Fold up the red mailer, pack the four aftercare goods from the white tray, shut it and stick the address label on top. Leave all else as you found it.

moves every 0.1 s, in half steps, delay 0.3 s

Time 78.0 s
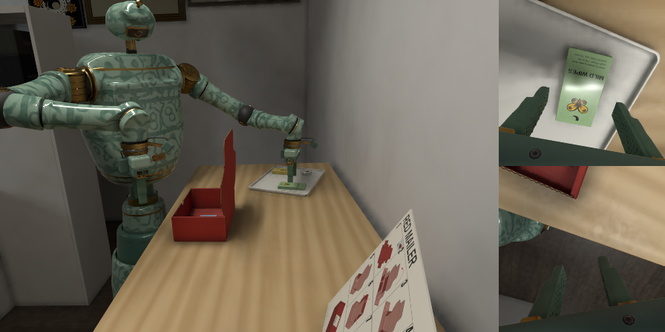C517 R422585465499600500552501415040e352518449 L538615578499600500472500404078e492555633

L500512500
hold
L500500502
L500500502500498500460
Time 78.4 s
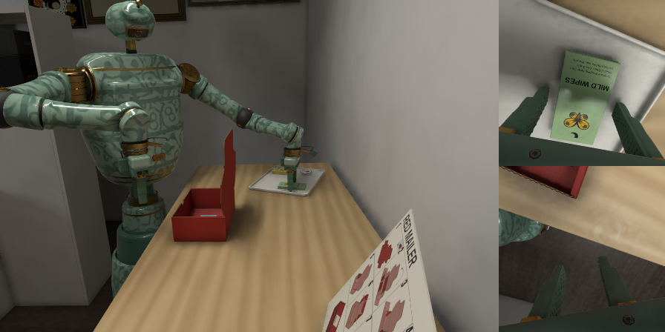C517 R421585465499600500552501415040e352518449 L539621578500600500472500404078e490557631

L500500502500498500460
L498500500500500500460
L498500500500500500490
L500500500500500500490
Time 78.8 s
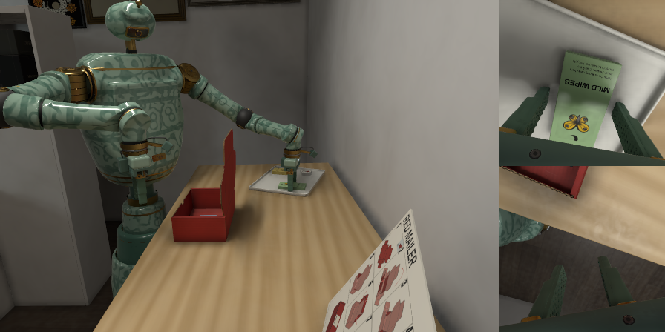C517 R421585465499600500552501414040e352518449 L539621578500600500473500404055e490557631

L500500500500500500490
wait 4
L498462500
L490424500500502500500
L460410499500516500500
L426414496500530502500
